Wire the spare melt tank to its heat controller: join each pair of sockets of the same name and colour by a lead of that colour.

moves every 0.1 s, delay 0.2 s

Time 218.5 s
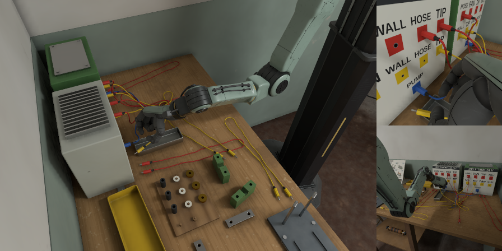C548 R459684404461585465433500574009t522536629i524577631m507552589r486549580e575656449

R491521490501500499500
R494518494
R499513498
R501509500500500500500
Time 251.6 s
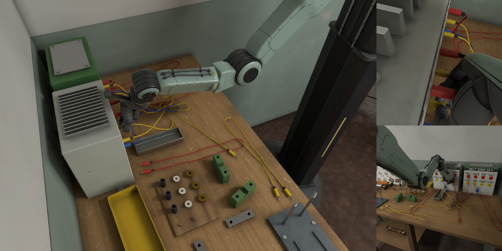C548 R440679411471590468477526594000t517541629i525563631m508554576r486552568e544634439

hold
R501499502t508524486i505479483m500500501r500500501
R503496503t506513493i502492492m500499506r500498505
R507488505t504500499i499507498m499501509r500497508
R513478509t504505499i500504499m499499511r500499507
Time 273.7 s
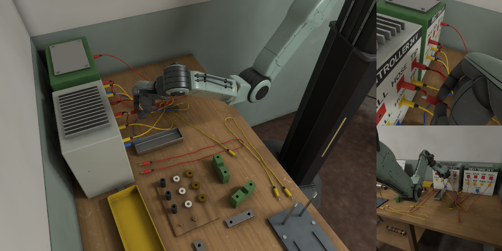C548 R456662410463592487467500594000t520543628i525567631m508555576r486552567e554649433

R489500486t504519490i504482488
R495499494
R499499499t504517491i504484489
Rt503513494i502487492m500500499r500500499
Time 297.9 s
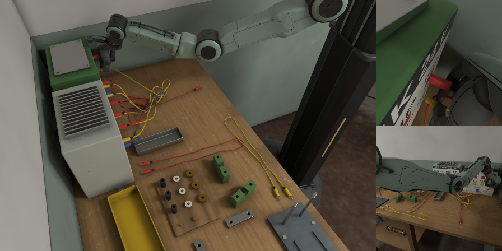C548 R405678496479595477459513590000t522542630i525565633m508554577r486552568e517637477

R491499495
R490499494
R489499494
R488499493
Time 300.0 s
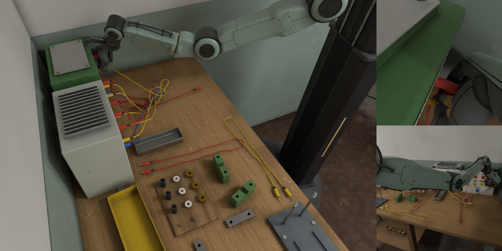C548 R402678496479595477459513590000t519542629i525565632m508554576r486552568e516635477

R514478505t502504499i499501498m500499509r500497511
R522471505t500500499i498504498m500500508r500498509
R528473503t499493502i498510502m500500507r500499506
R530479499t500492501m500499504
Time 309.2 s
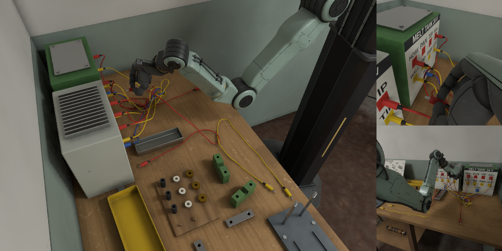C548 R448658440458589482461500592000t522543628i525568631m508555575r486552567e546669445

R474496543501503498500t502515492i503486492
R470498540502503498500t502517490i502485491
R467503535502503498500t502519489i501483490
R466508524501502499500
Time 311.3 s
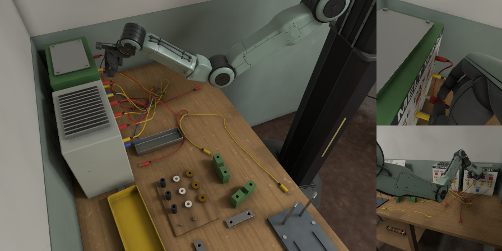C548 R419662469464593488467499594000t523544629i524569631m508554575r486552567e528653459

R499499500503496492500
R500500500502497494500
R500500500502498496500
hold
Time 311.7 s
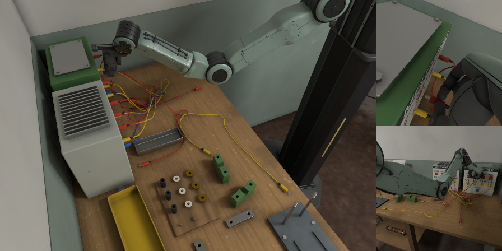C548 R419662468474596490462499592000t523544629i524569631m508554575r486552567e525649458

hold
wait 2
R497500499500499500500
R495500498
R494500498
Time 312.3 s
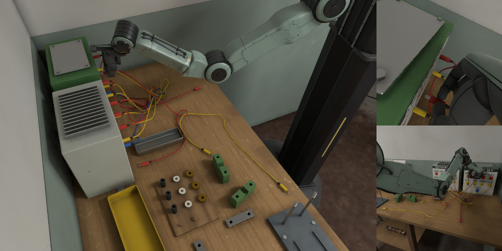C548 R419662468477597491460499592000t523544629i524569631m508554575r486552567e524648458

R495500498
R495500498
R495499498500500500500
R496500498t502511494i502489494r500500501
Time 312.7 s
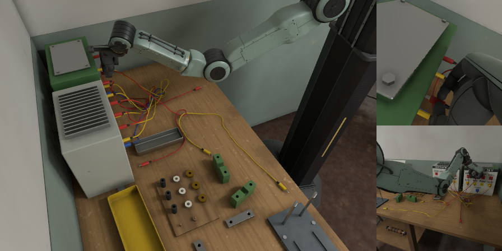C548 R417662468477597491460499591000t523544629i524569631m508554575r486552567e523646458

R497500498t503513493i502487493
Rt504515492i503486492
Rt504517490i503484490
hold
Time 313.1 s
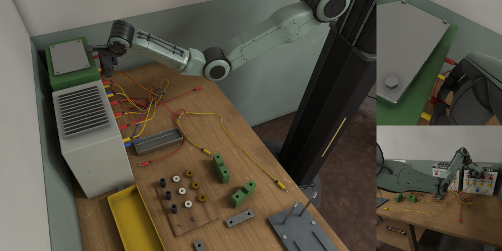C548 R416662467477597491460499592000t521544628i524569631m508554575r486552567e522644458

R498500498499500502500t503513492i501486492
R498500497498499504500t503511494i498488493
R499500497498499506500t504509495i498490494
R500500499497500507500t504508496i500491495
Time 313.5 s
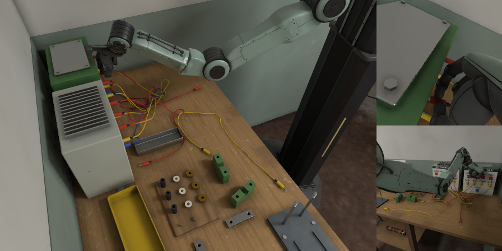C548 R416662468476597491460499592000t521544628i529569632m508554575r486552568e522645458

R499500499497500506500t503507497i499492496
Rt503506497i500493496
Ri501494497
R499500500501500499500t502506497
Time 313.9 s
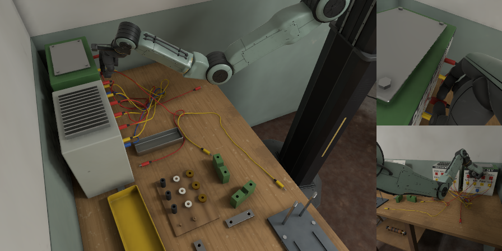C548 R415662467468594487460499592000t523544628i525569631m508554575r486552568e525650459

R499500500i501495497
R499500499500500499500t501505497
hold
Ri501495498
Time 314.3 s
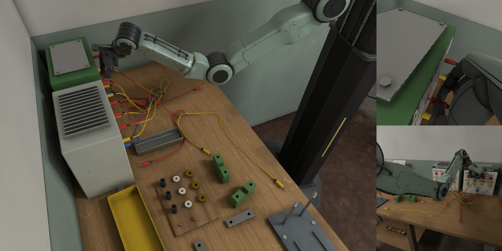C548 R415662467468594487460499591000t523543629i524569631m508554575r486552568e525650459

hold
Rt501508496i501493497m500499501r500500501
Rt503516491i503486492m500499503r500499502
Rt504524485i505478486m500499502r500499501
Ri505478485
Rt504524485i504476484m500500499r500501499
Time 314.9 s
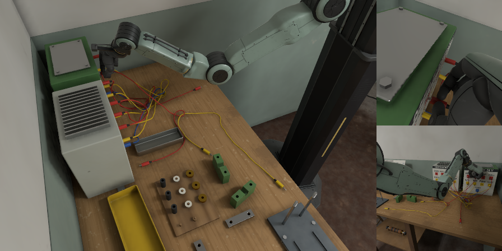C548 R415662467468594487460499592000t524544628i526569631m508553577r486551569e525650459

R497500499m500501498
R495500498t504525484r500501499
R493499497
R491500496
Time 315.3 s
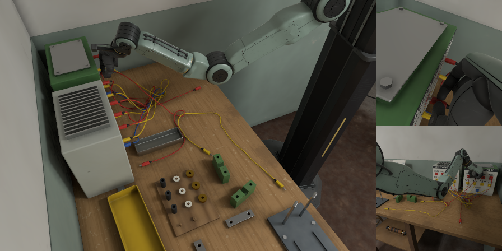C548 R415662467468594487460499592000t523544629i524569631m508554576r486552568e525649459

R491501495
R490501495t504524485
R490500496
R490500495
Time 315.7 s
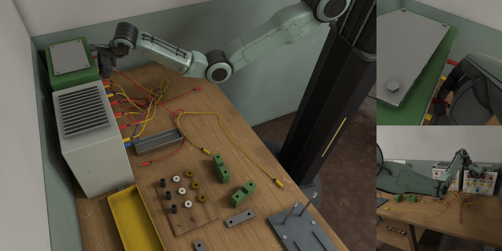C548 R413662466469594487460499592000t521544628i524568631m508554576r486552568e524648458

hold
R491500496
hold
hold
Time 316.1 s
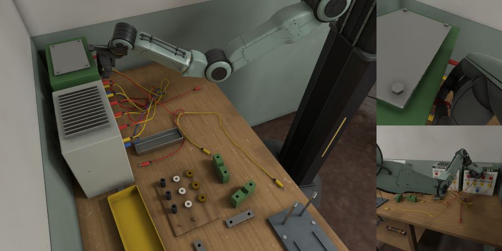C548 R413662466468594487460499592000t518545628i524569632m508554576r486552568e523647458

R496500498t507522487i505477484r500500499
R499500499t506518490i504481487m500500499
R500500500500499502500t506514493i503485490
R499500499499499504500t505510495i502488493
R498499499498500504500t503509496i500489494
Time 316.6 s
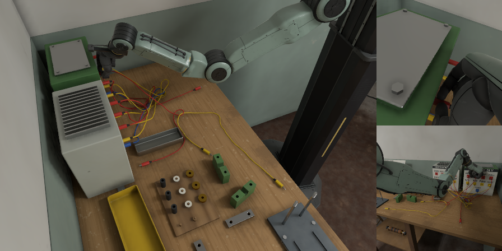C548 R413662466468594487460499592000t519545628i525569632m508554576r486552567e524647458

R498499498498500503500t503508496i498491494
Rt504507496i501492495
R499500499t504506497i502492496m500500501
Ri501493496
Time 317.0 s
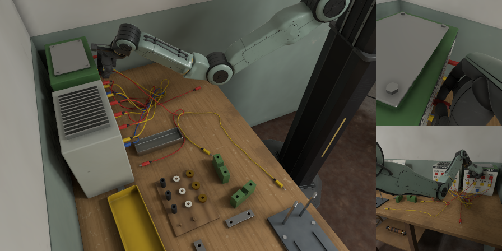C548 R413662466463592485460499592000t519544628i524569632m508554575r486552567e526650459

Rt503506498
hold
R499500500t502505498i501494497
R500500500
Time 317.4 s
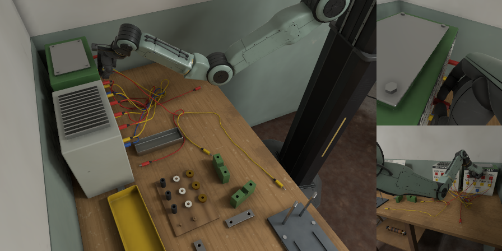C548 R413662466463592485460499592000t520544628i524569631m508554576r486552567e526651459

R501500500
R501500501t502504498i501495497
Rt502503499i501496498r500499501
R501500500t501502499i500497498m500499503r500499503
R501500500m500499504r500499504
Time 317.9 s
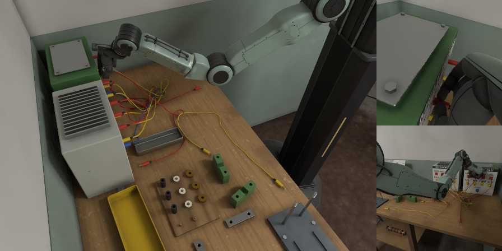C548 R413662466463592484460499592000t520543628i524568631m508554576r486552567e526651459

Ri501497498m500499504r500499504
hold
hold
R502499501t500501499i500499499
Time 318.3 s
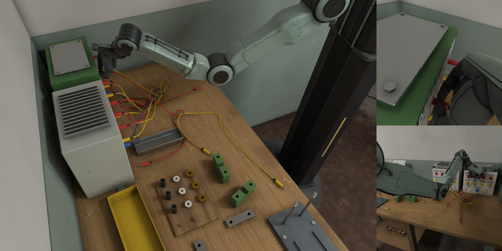C548 R413662466463592485460499592000t521543628i524569631m508553580r486551571e526651459

R504496501t499500500i499500500m500500499r500500499
R508489503t500499500i500501500
R514483505500500501500t500499500i500501500
R524486504498500504500t501497500i500503500m500500502r500500502
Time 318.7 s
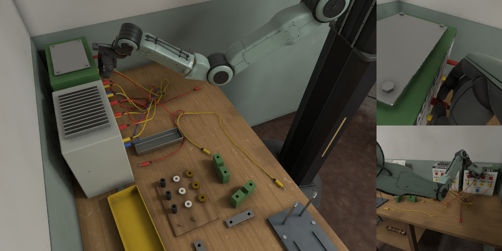C548 R414661466463592485460499592000t521542628i524569631m508553580r486550572e526651459

R533493503497501506500t501494500i499506499m500499506r500499505
R539498498497502507500i499506499m500500507r500499506
R542500486497502507500m500500506r500499505
R541502473497501505500m500500504r500499504
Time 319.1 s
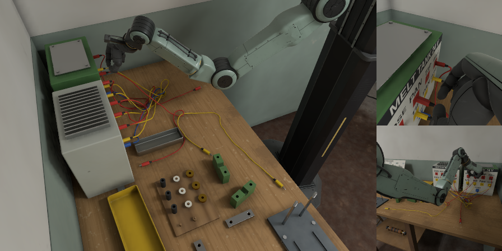C548 R424656468458589483461499592004t521540628i524572631m508553582r486550573e532658460

R535503461498500503500
R528504455499500502500
R525504453499501501500m500500501
R525503452
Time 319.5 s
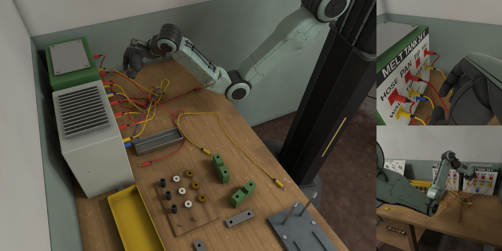C548 R441656457449584480462499593009t522536628i523576630m508552588r486548579e545670456

R525503452499500501500
R525504452
R525503452499500501500
R525503453499500501500
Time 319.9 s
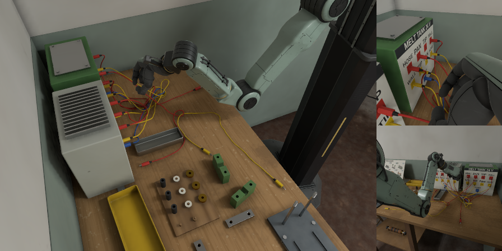C548 R452657437447583480464499593009t522536628i523576630m508552589r486548579e552673446

R524504453499500501500
R524505453499500501500
R524506454499500501500
R522509458
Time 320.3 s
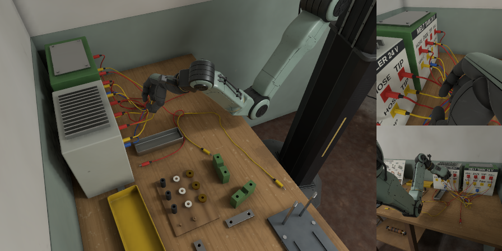C548 R463659416445581479464500593009t522536628i523576630m508552589r486548579e560674436

R518515464
R513518473
R508515483499499500500
R504510492
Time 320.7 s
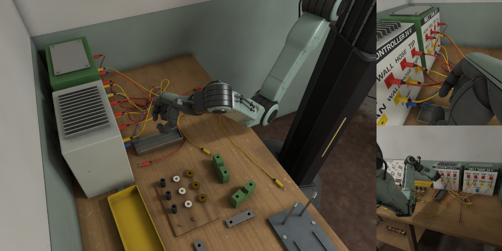C548 R473663397444580479464500593009t522536628i523576630m508552589r486548579e566674429

R501504498500500500500
R500501500500500500500
hold
hold
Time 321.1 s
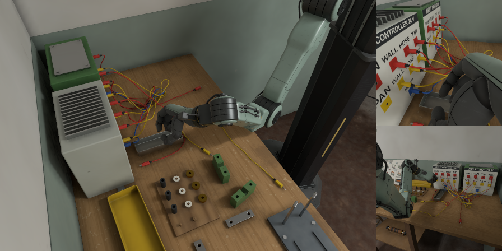C548 R475668392444580479464500593009t522536628i523576630m508552589r486548579e569675428

R495504499500503499500
R489510496501506497500t501502499i501498499m500500499r500500499
R482516493501509495500t500501500i500499500m499500500r500500501
R478521492501512494500t500501500i500499500r500501500
R478522492501513494500t500504499i500497499m500500498r500501498
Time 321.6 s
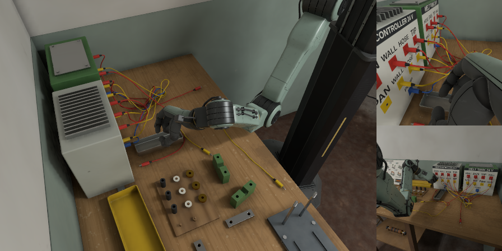C548 R473670392445581481468500595009t522536628i524576630m508552589r486548579e567673426

R480520493501512495500t501506498i501494498m500500496r500500496
R483519494501511495500t500499501i500500501m500500501r500499501
R489525496500510494500t500497501
R494532498500510494500t500497502
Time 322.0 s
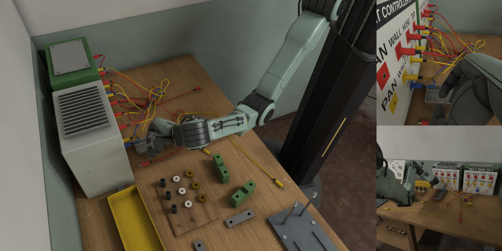C548 R464680389449586493487500599003t522540627i524573629m508552587r486549577e557663419

R497534499500509495500
R499531499499507497500
R500526499499504498500
R501518499
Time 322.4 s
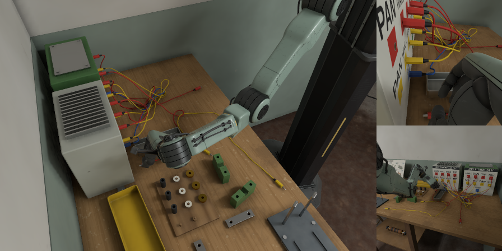C548 R460693388456590502503500600006t522538629i524575631m508552589r486548580e550654415

R501510497
R503506494500500500500
R504504492
R504504492
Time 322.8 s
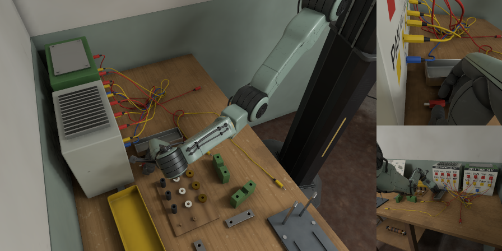C548 R461702387458591503507500600006t522538629i524575631m508552589r486548580e549652414

R503504494
hold
hold
Rt499498500
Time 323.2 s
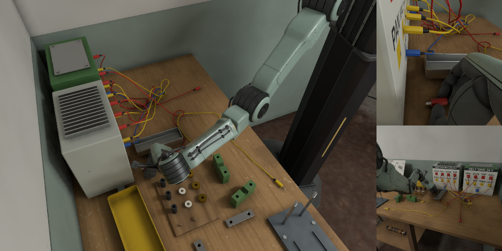C548 R462703384457590503507500600005t523539628i524575631m508552589r486548580e549650412

hold
Rt499504501i500497500
Ri500495500
Rt500504500
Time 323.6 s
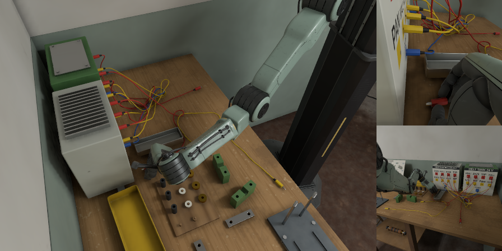C548 R462703384458591503507500600006t522538628i524575631m508552589r486548580e549650412

Rt500499499i500499499
Rt500502498i501497498m500500498r500501498
Rt500506497i501494496m500500496r500500496
Rt500507497i501493497
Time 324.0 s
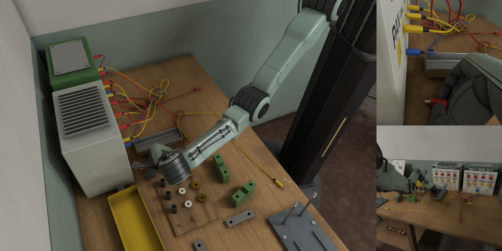C548 R462704383458591503507500600002t523541628i524572630m508552589r486548580e549650411

Rt500506498m500500496r500500496
Rt500503499i500498500m500500496r500500497
Rm500500496r500500497
Rt500504498i500497499m500500496r500501497
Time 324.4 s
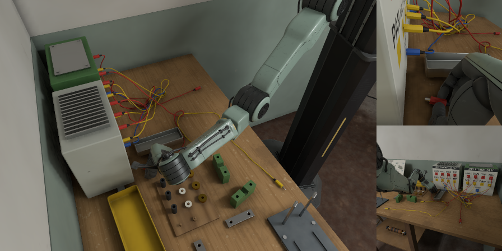C548 R462704384458591503507500600000t523542628i525569629m508552584r486548574e549650412

Rt500505498m500500496r500501497
Rt500506498i501495498m500500496r500501497
Rt500506497m500501497r500501497
Rt500508496i501493497
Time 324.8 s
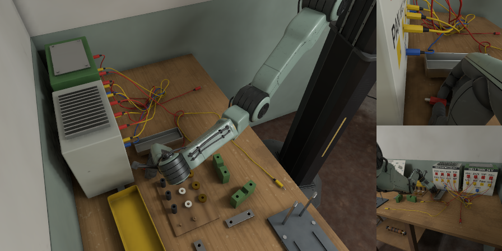C548 R462704384458591503507500600000t523542628i524569630m508552579r486549571e549650412

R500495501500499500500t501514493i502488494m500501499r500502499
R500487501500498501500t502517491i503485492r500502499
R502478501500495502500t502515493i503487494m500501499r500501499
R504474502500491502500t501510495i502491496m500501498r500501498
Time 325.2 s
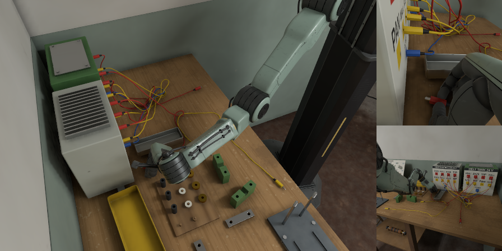C548 R462702384458591502506500600000t523543628i525569629m508553577r486551569e549651412

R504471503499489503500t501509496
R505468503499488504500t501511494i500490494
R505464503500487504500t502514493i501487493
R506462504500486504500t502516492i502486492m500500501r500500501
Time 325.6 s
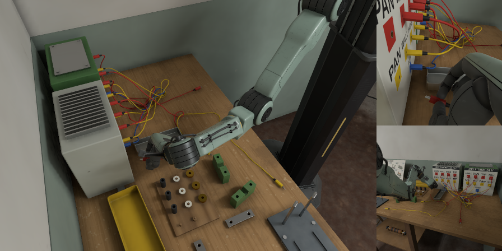C548 R464690384454589495492501600000t523544628i526569630m508554575r486552567e554659416

R505462504500486504500t502517490i503484491
R500461502500487503500
R493461500501489500500t502517490
R484472498502495495500
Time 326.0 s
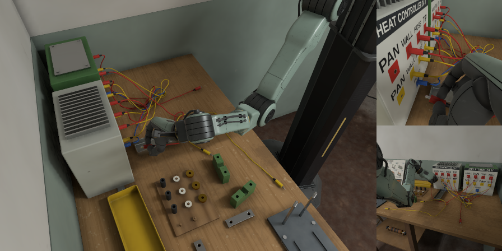C548 R466671385452586483468501595000t523544628i526569630m508554576r486552567e559665421

R477483496503501492500
R480492495503503493500t502515491i502485491
R488496497502503495500t502512493i501488493r500500499
R495498499t502514492i502486492
